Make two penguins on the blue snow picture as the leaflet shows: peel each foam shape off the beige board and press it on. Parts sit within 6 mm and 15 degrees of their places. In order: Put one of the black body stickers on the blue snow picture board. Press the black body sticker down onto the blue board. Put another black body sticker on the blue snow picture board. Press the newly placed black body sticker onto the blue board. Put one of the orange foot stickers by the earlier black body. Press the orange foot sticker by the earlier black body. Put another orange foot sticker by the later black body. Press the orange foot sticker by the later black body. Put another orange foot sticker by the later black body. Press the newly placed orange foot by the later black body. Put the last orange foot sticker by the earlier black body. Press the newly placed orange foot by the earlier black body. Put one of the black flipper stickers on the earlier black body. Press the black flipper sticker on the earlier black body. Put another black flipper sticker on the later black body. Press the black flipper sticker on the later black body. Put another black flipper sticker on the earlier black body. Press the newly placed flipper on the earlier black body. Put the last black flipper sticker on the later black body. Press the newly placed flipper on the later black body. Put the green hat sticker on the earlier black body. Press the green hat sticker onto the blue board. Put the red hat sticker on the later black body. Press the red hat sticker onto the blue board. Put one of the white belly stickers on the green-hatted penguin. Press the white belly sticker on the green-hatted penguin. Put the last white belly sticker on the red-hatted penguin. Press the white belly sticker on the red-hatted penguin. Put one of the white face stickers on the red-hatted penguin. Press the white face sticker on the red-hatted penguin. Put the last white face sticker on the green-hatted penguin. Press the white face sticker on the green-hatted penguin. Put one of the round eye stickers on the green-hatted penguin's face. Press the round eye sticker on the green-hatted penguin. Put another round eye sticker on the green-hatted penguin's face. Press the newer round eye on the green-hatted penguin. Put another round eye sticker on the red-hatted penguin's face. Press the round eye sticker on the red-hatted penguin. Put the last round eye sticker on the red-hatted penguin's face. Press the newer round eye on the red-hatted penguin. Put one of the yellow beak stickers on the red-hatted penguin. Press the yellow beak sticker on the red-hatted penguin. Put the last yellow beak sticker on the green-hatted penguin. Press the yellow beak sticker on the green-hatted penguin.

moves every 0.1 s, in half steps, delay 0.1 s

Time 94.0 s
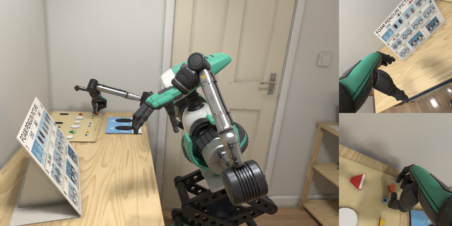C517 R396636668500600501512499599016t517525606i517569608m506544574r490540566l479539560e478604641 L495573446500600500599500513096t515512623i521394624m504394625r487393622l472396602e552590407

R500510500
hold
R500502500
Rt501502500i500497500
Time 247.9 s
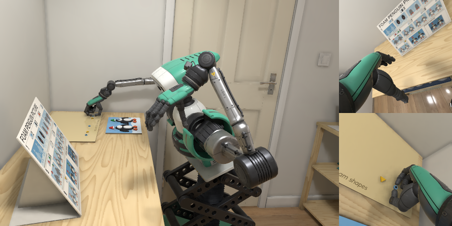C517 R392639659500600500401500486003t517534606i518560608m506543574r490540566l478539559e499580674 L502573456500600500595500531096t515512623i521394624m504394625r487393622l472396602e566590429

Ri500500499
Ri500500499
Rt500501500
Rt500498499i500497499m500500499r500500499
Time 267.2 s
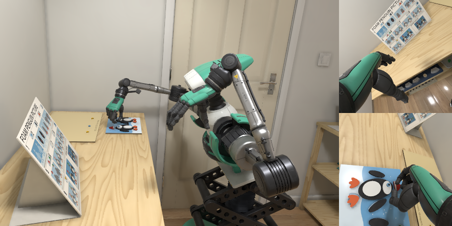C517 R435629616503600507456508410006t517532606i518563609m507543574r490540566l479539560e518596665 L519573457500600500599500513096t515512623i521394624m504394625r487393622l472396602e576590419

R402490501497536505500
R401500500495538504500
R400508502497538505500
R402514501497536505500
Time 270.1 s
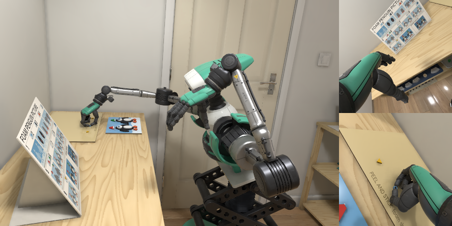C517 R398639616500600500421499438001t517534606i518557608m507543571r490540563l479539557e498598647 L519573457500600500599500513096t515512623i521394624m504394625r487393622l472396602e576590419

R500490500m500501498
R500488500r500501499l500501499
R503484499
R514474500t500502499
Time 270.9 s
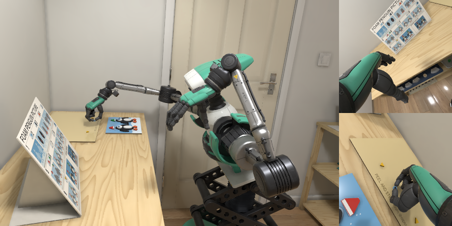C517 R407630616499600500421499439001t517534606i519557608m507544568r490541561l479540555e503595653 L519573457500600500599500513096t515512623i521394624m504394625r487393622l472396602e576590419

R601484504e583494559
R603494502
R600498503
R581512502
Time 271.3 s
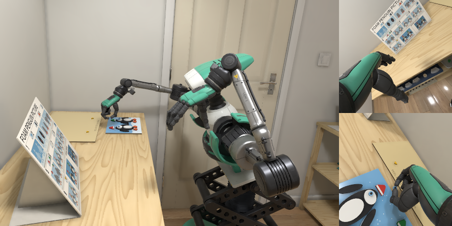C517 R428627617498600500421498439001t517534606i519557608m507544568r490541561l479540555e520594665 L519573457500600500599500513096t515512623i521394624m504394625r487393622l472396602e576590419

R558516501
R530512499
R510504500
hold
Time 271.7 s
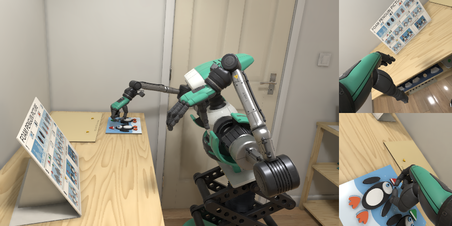C517 R438629617499600500421499439001t517534606i519557608m507544568r490541561l479540555e531596670 L519573457500600500599500513096t515512623i521394624m504394625r487393622l472396602e577590419

hold
R500514500
R498526499
R498528499
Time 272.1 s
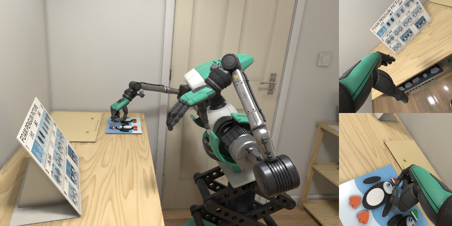C517 R438631617499600500421499438001t517534606i519557608m507544568r490541561l479540555e531596670 L519573457500600500599500513096t515512623i521394624m504394625r487393622l472396602e576590419

R500522500
R502516501
R500510500
hold
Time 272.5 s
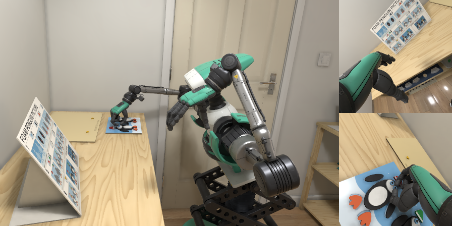C517 R438636617499600500421499438001t517534606i519557608m507544568r490541561l479540555e531596670 L519573457500600500599500513096t515512623i521394624m504394625r487393622l472396602e576590419

Rt501502499i500499500
Rt500501500
Rt500499500i500501500
Rt500498500i500502500
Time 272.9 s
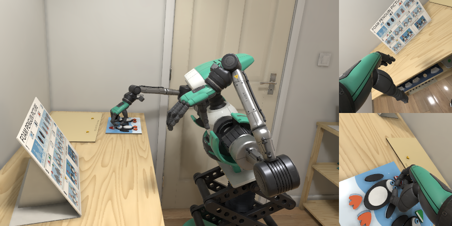C517 R438636617499600500421499438001t517534606i518557608m507544568r490541561l479540555e531597670 L519573457500600500599500513096t515512623i521394624m504394625r487393622l472396602e577590419

Rt500497500i500503500
hold
R500498500
R501486498503500495500t500501500i499502500m500500502r500500502l500500502
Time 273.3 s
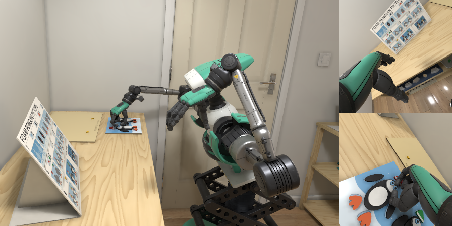C517 R438636617499600500421499438005t517531606i519560608m507544568r490541561l479540555e531597670 L519573457500600500599500513096t515512623i521394624m504394625r487393622l472396602e577590419

R502474501507500490500m500499504r500499503
R510480507510500490500m500499504
R515494513507500493500m499500502r500500502l500500502
R514504512503500495500t500500501m499500502r500500502
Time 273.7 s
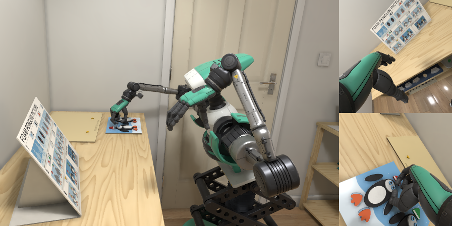C517 R439633618505600504421507439005t517532606i518561608m507543572r490540564l479540557e529596670 L519573457500600500599500513096t515512623i521394624m504394625r487393622l472396602e576590419

R505508506
R502512501l500499501
R500512500
R500508500
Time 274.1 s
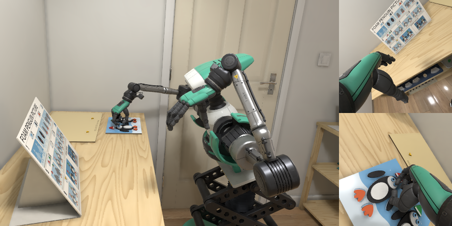C517 R441635619507600505421509439005t517532607i518561608m506543574r490540565l478540559e530596670 L519573457500600500599500513096t515512623i521394624m504394625r487393622l472396602e577590419

R500510500
Ri500500501
hold
hold
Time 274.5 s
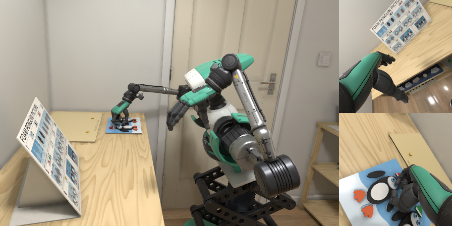C517 R440635619506600505421508439004t517532607i518560606m506543574r490540566l478539559e530596670 L519573457500600500599500513096t515512623i521394624m504394625r487393622l472396602e577590419

R502508501i499501503
R503510502
Ri499502503
hold
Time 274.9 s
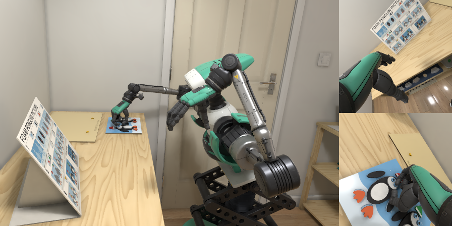C517 R440635619506600505421508439004t517532607i518560607m506543574r490540566l478539559e530596670 L519573457500600500599500513096t515512623i521394624m504394625r487393622l472396602e577590419

hold
R502498501i499502503
R500486500t500498499i499504503
R490472493501504498500i499504502
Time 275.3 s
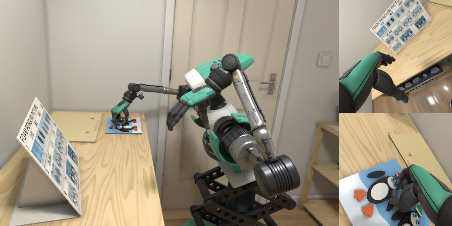C517 R441634619507600505421508439005t517532607i518561609m506543574r490540566l478539559e530596670 L519573457500600500599500513096t515512623i521394624m504394625r487393622l472396602e577590419

R474464485499512502500t500499500i500502500
R454468471501520503500i500500498
R436476459499528504500i500499498e441486472
R426486452499532504500i500499499
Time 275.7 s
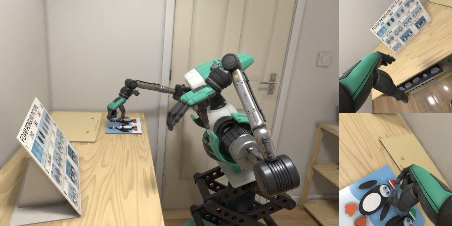C517 R432628613506600503414507450007t517531606i518564608m506543574r490540566l478539559e521594666 L519573457500600500599500513096t515512623i521394624m504394625r487393622l472396602e576590419

R423494453498534506500
R426500452498534506500
R428504453500534507500
R426510452500534507500
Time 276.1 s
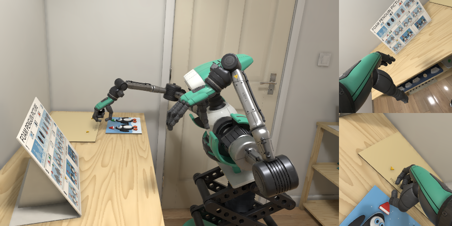C517 R417627604504600501405504470007t517531607i518563608m506543574r490540566l478539559e510593659 L519573457500600500599500513096t515512623i521394624m504394625r487393622l472396602e576590419

R428516453500532507500
R441522462499526504500e456496451
R459526475499520504500
R479516488
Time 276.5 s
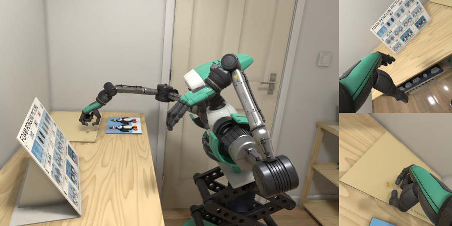C517 R404631595501600500401501490007t517531607i518563608m506543574r490540566l478539559e498592648 L519573457500600500599500513096t515512623i521394624m504394625r487393622l472396602e576590419

hold
R500500500
hold
R500502500
R501514498
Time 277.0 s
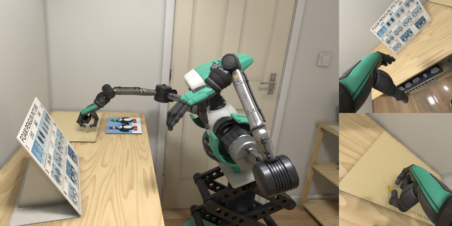C517 R402632594500600500400500493007t517531607i518563608m506543574r490540566l478539559e496593645 L519573457500600500599500513096t515512623i521394624m504394625r487393622l472396602e576590419

R501526498
R501528498
R500522500
R500516500
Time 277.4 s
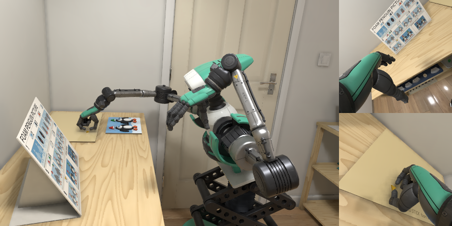C517 R402637594500600500400500493007t517531607i518563608m506543574r490540566l478539559e496594646 L519573457500600500599500513096t515512623i521394624m504394625r487393622l472396602e576590419

R500510500
hold
R500500500502500501500
Rt500502500i500497500
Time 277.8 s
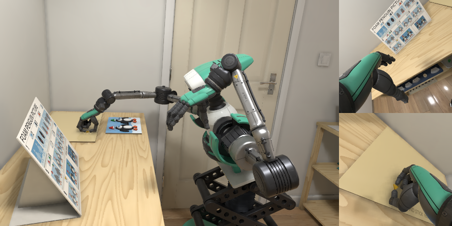C517 R402639594500600500400500493007t517531607i518563608m506543574r490540566l478539559e496595646 L519573457500600500599500513096t515512623i521394624m504394625r487393622l472396602e576590419

Rt500504500i500495500
Rt500504500
Rt500503500i500495500
Rt500497500i500495500
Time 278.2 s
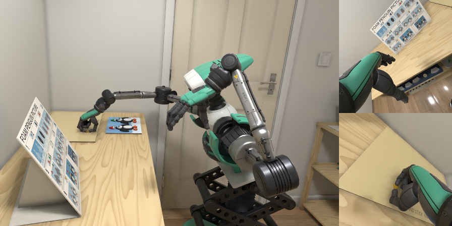C517 R402639594499600501400499493002t517534607i518560608m506543574r490540566l478539559e496595646 L519573457500600500599500513096t515512623i521394624m504394625r487393622l472396602e576590419

Rt500499499i500498499
Rm500500498r500500498l501500498
Rt501503499i501497498m500500497r500500497
R502496501l501500497
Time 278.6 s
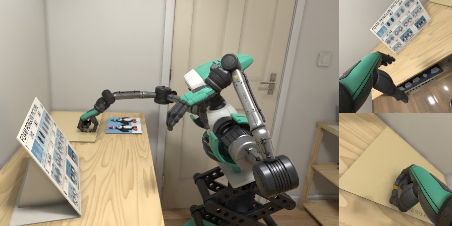C517 R402639594499600501400499493002t517533606i518558608m506543573r491540564l479539558e496595645 L519573457500600500599500513096t515512623i521394624m504394625r487393622l472396602e576590419

R502494501i500498499m500500497r499500498
R500492500t500502499r499501498l500501498
R500488500m500501498
R500484500i500498499
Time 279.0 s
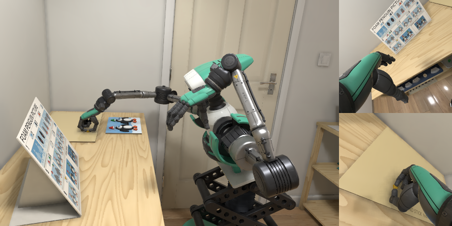C517 R402638594499600501400499493001t518534606i518557607m506543569r490541561l479540556e496595646 L519573457500600500599500513096t515512623i521394624m504394625r487393622l472396602e576590419

R500478500
R500474500
R500482500
hold
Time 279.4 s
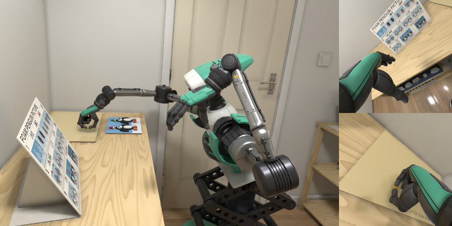C517 R402633594499600500400499493002t518534606i518557607m506544568r490541561l479540555e496594645 L519573457500600500599500513096t515512623i521394624m504394625r487393622l472396602e576590419

hold
R511484505
R525468512
R548464525499498502500e537486542
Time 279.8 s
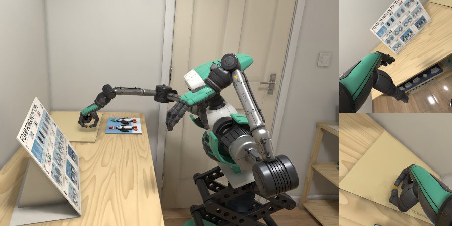C517 R403631595499600501400499493002t518534606i518557607m506544568r490541561l479540555e497593646 L519573457500600500599500513096t515512623i521394624m504394625r487393622l472396602e576590419

R568470535498496499500
R578480541498496499500
R580486542500496500500
R583494542501496498500
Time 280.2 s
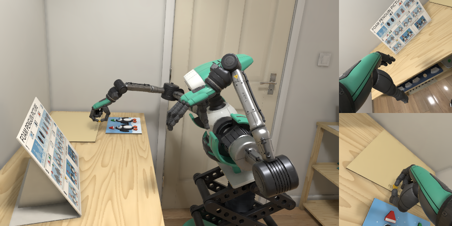C517 R420625603498600500401498490002t518534606i518557607m506544568r490541561l479540555e511592659 L519573457500600500599500513096t515512623i521394624m504394625r487393622l472396602e576590419

R583498542499496497500
R582504544499496497500
R578510541499496497500
R563518531499496497500
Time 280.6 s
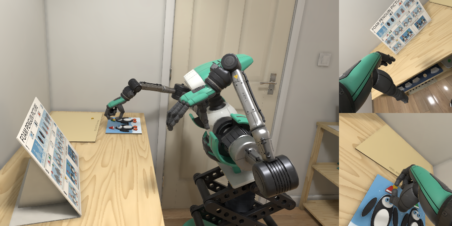C517 R435626611498600500401498488002t518534606i518557607m506544568r490541561l479540555e523594667 L519573457500600500599500513096t515512623i521394624m504394625r487393622l472396602e576590419

R543520522
R521514512
hold
R502500501
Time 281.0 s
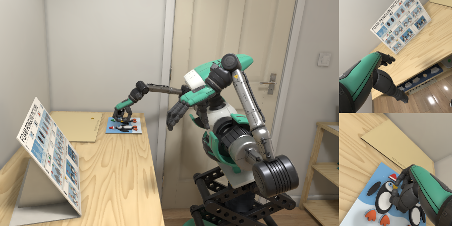C517 R442629615499600500401499487002t518534606i518557607m506544568r490541561l479540555e533596671 L519573457500600500599500513096t515512623i521394624m504394625r487393622l472396602e576590419

hold
R500500500
R498510499500498500500
R498520499
R500524500
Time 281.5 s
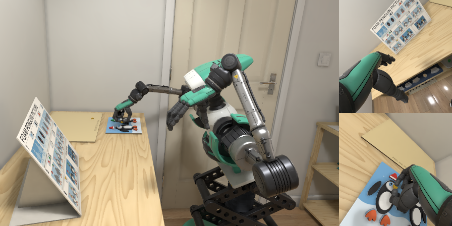C517 R442631615499600500401499486002t518534606i518557607m506544568r490541561l479540555e533596671 L519573457500600500599500513096t515512623i521394624m504394625r487393622l472396602e576590419

R500520500
R502516501
R500510500
R500504500
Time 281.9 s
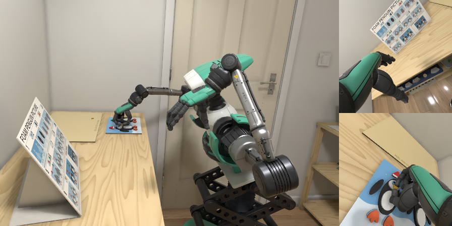C517 R442635615499600500401499486002t518534606i518557607m506544568r490541561l479540555e534597671 L519573457500600500599500513096t515512623i521394624m504394625r487393622l472396602e576590419

Rt499502499i500498500
Rt500501500i500499500
Rt500499500i500501500
Rt500498500
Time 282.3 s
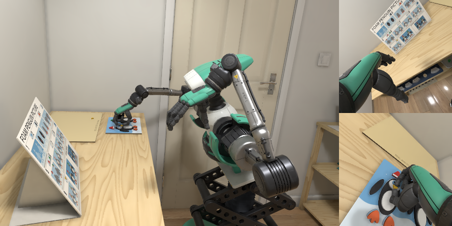C517 R442635615499600500401499486002t518534606i518557608m506544568r490541561l479540555e534597671 L519573457500600500599500513096t515512623i521394624m504394625r487393622l472396602e576590419

Ri500502500
hold
hold
R500492500502500494500t500501500
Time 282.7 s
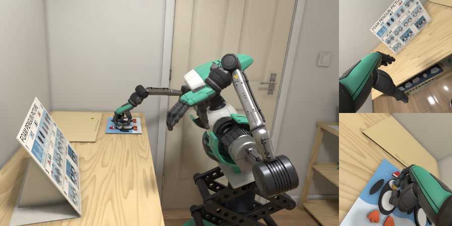C517 R442635615499600500401499486004t518532606i519559608m506544568r490541561l479540555e534597671 L519573457500600500599500513096t515512623i521394624m504394625r487393622l472396602e576590419

R502484501502500487500
R512486501502500487500i499502500m500500502r500500501l500500501
R521496502502500489500m500499503r500500502l500500502
R518502502m500499504
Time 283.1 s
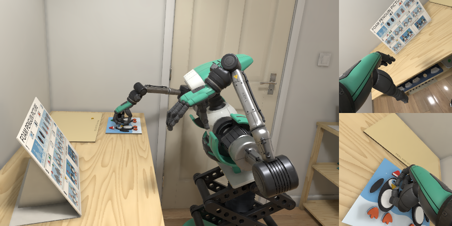C517 R445633615508600502401508486004t518533606i518561608m506544570r490541562l478540556e532596671 L519573457500600500599500513096t515512623i521394624m504394625r487393622l472396602e576590419

R507508500r500500502l500500502
R502512501m500500502r500500502
R500510500m500501502r500500502
R500508500l500499501
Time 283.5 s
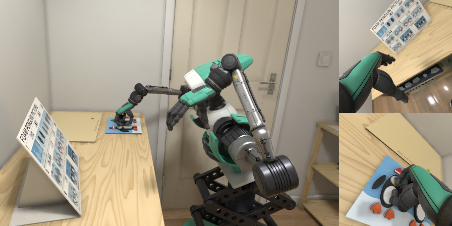C517 R446635616508600502401508486004t518533606i518561608m506543573r490541564l478540558e533596671 L519573457500600500599500513096t515512623i521394624m504394625r487393622l472396602e576590419

R500510500r500499501
Rl501499501
hold
Ri500501502
hold
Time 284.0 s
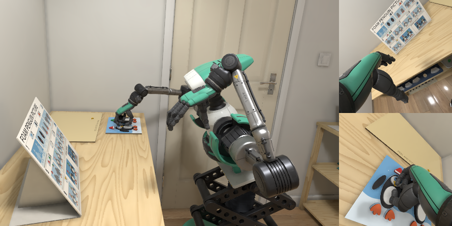C517 R445635616508600501401508486004t518533606i518560606m506544574r490540566l479539559e533596671 L519573457500600500599500513096t515512623i521394624m504394625r487393622l472396602e576590419

hold
R503496499i499502503
R500482500t500498500i499504503
R487470508
R472464517i500501499
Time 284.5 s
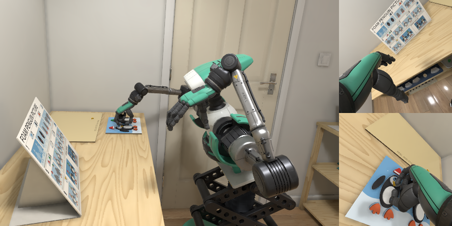C517 R445633616508600502401508486006t518532606i518563609m506544574r490540566l479539559e532596671 L519573457500600500599500513096t515512623i521394624m504394625r487393622l472396602e576591419

R449470533499500502500e476486493
R428476545499500504500i500499499
R419482551499500504500
R418492553499500504500
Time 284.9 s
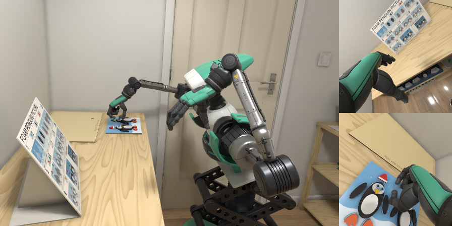C517 R433627624507600501401507486007t518531606i518563608m506544574r490540566l479539559e527594669 L519573457500600500599500513096t515512623i521394624m504394625r487393622l472396602e576590419

R415496554501500506500
R417500555501500506500
R418504553500502507500
R417506555500502507500
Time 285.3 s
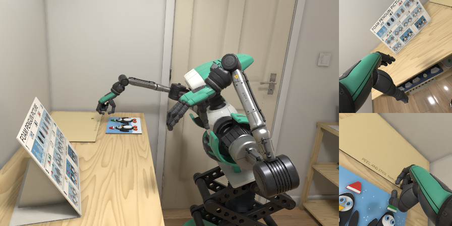C517 R415626635505600501401505485007t518531606i518563608m506544574r490540566l479539559e518593664 L519573457500600500599500513096t515512623i521394624m504394625r487393622l472396602e576590419

R417512555
R420518550501500506500
R437524539501500506500e453500458
R456528528e471502468
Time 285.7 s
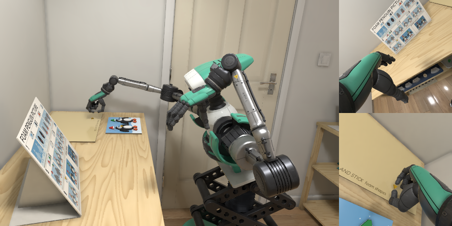C517 R398629645502600500401502486007t518531606i518563608m506544574r490540566l479539559e506594655 L519573457500600500599500513096t515512623i521394624m504394625r487393622l472396602e576590419

R477518516
R494508505501502503500
hold
hold
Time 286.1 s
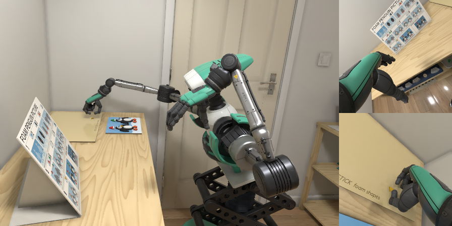C517 R394632648500600500401500487007t518531606i518563608m506544574r490540566l479539559e501594651 L519573457500600500599500513096t515512623i521394624m504394625r487393622l472396602e576590419

R499514502
R498528503501500503500
R499528502
R501522503
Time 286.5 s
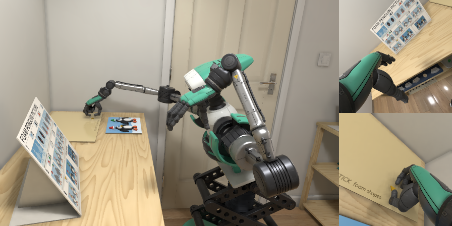C517 R394636649499600500401499487007t518531606i518563608m506544574r490540566l479539559e502595652 L519573457500600500599500513096t515512623i521394624m504394625r487393622l472396602e576590419

R500514500
R500510500
hold
hold
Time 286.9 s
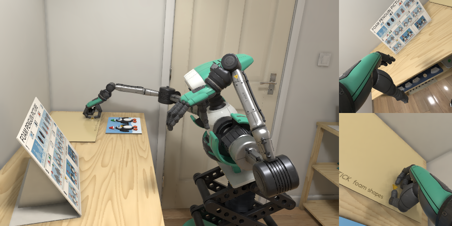C517 R394639649499600500401499487007t518531606i518563608m506544574r490540566l479539559e502597652 L519573457500600500599500513096t515512623i521394624m504394625r487393622l472396602e576590419

Rt500503500i501497500
Rt500505500i501495500
Ri501495500
Ri500495500
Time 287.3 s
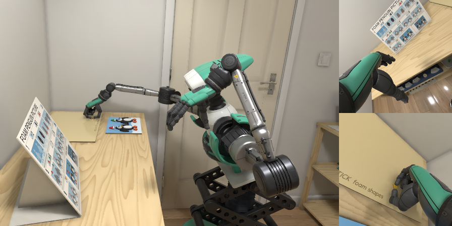C517 R394639649499600500401499487003t518534606i519560608m506544574r490540566l479539559e502597652 L519573457500600500599500513096t515512623i521394624m504394625r487393622l472396602e576590419

Rt500498499i500499499
Rt500499499i500498498m500500498r500501499l500500499
Rt500500499m500500497r500500497l500500498
R501498498t500502499i500498499m500500497l500500497
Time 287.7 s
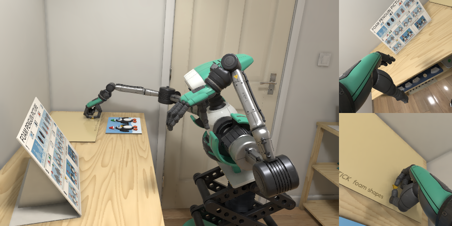C517 R394639649499600500401499487002t518533606i519558607m506544573r490540565l479539559e502597652 L519573457500600500599500513096t515512623i521394624m504394625r487393622l472396602e576590419

R501496498m500500497r500500497
R500494500t500501500m500500497l501501498
R500492500i500497500r500501498
R500488500l500501499
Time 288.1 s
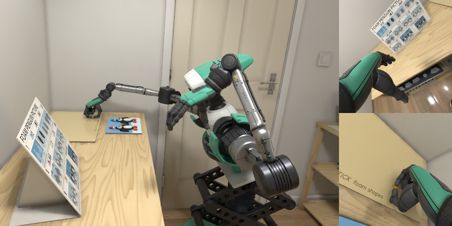C517 R394638649499600500401499487002t518534606i518557607m506544569r490540562l479540556e502597652 L519573457500600500599500513096t515512623i521394624m504394625r487393622l472396602e576590419

R500484500t500502499
R500478500t500503499i501497499
R500474500
R500480500
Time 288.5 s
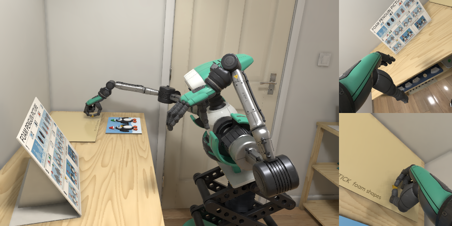C517 R394635649499600500401499487001t518534606i519556608m506544569r490541561l478540555e502596652 L519573457500600500599500513096t515512623i521394624m504394625r487393622l472396602e576590419

hold
hold
R502500501
R504496501
R517482500
